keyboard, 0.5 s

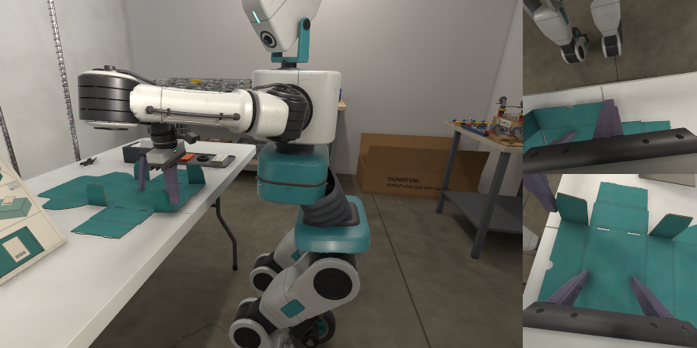R -364 398 956, -8 92 -37, -98 0 21, 99. L -248 362 790, 4 100 8, -20 9 -98, 0. Base. Camera 1157, 1 33 94, 100 -2 0

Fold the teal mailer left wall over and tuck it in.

L> a46 r27 w11 k1 l4
